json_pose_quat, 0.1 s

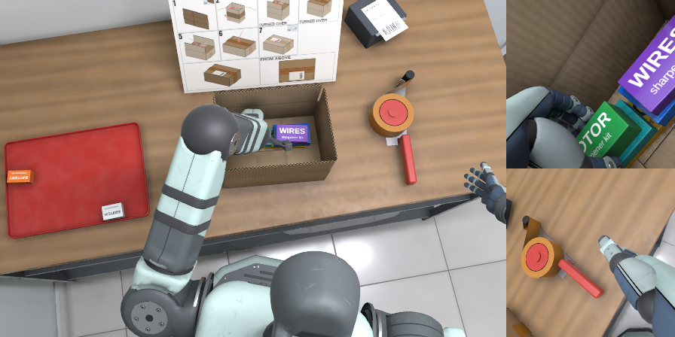R 438 -333 221, 31 88 -36, 43 -46 -77, 24, tips 46 87 62, 22 120 82, 4 127 88, -15 121 82. L 506 123 64, -16 -2 -99, -97 -16 16, 36, tips 13 -14 105, 18 -63 105, 3 -63 106, -11 -62 102. Base. Camera 110 62 1222, 25 4 -97, 18 -98 1
{"right": {"position": [0.438, -0.333, 0.221], "rotation": [0.506, -0.817, -0.108, -0.254], "gripper": 0.024, "thumb": [0.046, 0.087, 0.062], "index": [0.022, 0.120, 0.082], "middle": [0.004, 0.127, 0.088], "ring": [-0.015, 0.121, 0.082]}, "left": {"position": [0.506, 0.123, 0.064], "rotation": [0.059, 0.761, -0.644, -0.055], "gripper": 0.036, "thumb": [0.013, -0.014, 0.105], "index": [0.018, -0.063, 0.105], "middle": [0.003, -0.063, 0.106], "ring": [-0.011, -0.062, 0.102]}, "base": [0.000, 0.000, 0.000]}

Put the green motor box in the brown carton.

{"right": {"thumb": [0.047, 0.088, 0.062], "index": [0.023, 0.120, 0.082], "middle": [0.004, 0.129, 0.085]}, "left": {"gripper": 0.046, "thumb": [0.013, -0.010, 0.105], "index": [0.018, -0.068, 0.105], "middle": [0.003, -0.068, 0.106], "ring": [-0.011, -0.069, 0.102]}}
